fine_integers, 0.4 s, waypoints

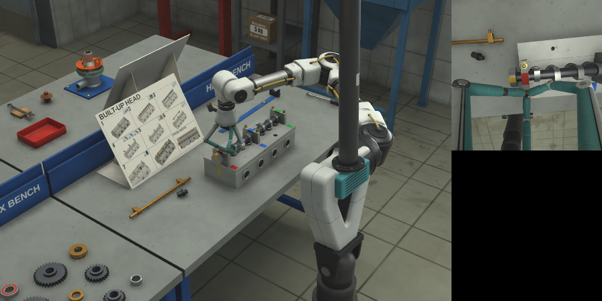R 569 -115 121, 0 0 -100, -50 -86 0, 5, tips 0 -9 166, 8 5 167, -8 4 167. Base. Camera -750 1268 1388, 58 -61 -54, -73 -69 -2
56901,-11537,12099,30287,-8190,18,544,0,-874,16634,825,482,16677,-796,437,16677,0,0,0

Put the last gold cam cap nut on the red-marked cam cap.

56883,-11560,11989,30259,-8329,2,0,0,-408,16418,173,90,16281,-130,68,16280,1,40,0
